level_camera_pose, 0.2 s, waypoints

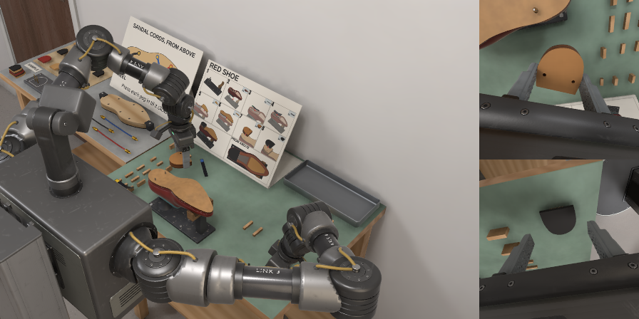R 110 1190 921, -23 95 20, -64 0 -77, 82. L -167 1125 1323, 0 100 0, -41 0 91, 62. Camera 2063, 1 65 76, 100 -1 0
R528797480477595520436500423082 L458781581500600500459500591062

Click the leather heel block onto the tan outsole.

L451770575500600500512500599052
